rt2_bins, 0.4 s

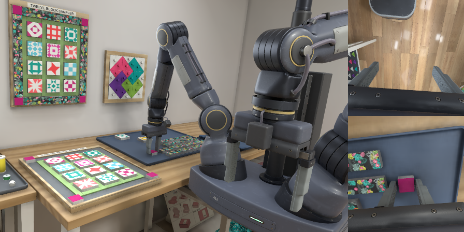R 49 -526 23, 0 0 -100, 100 0 0, 39. L 415 163 229, 0 0 -100, 0 100 0, 110. Base. Camera 829 351 421, -70 -69 -19, -71 70 9

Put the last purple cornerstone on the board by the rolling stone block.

0 128 128 128 129 128 128 195 128 128 128 128 128 128 0 128 128 128
